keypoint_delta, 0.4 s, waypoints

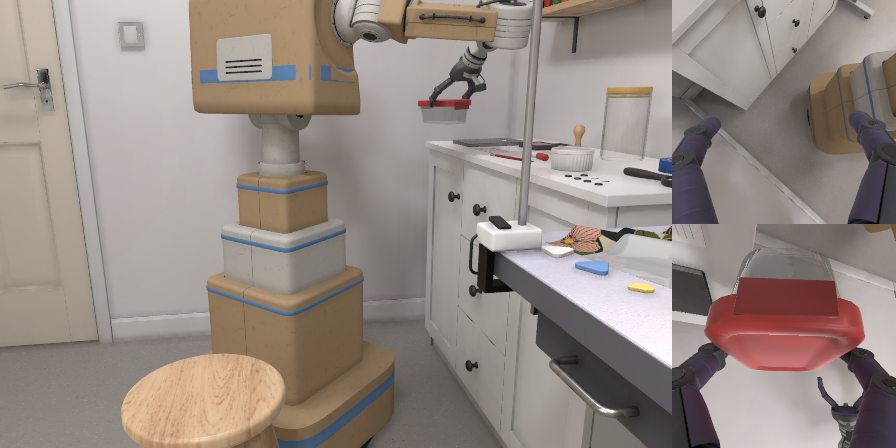R 328 34 1577, -28 73 63, -91 2 -42, 91, tips 0 -54 147, 0 53 147. L 15 39 1800, 43 83 -36, -65 1 -76, 119, tips 0 68 146, 0 -67 147. Camera 979, 0 24 97, 100 2 0

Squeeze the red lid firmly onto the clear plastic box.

R568504446518499488532498532t500526498i500461494 L499500501498500496503501504i500499500
